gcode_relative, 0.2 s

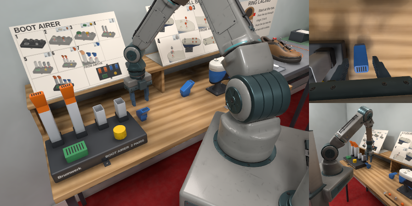R 513 -143 103, -1 0 -100, -47 -88 0, 56. Base. Camera 80 495 603, 41 -72 -56, -88 -46 -5

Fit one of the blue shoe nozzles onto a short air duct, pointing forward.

G91 G1 X0.0 Y0.0 Z-10.6 A-0.2 B-0.3 C0.4 S55.9
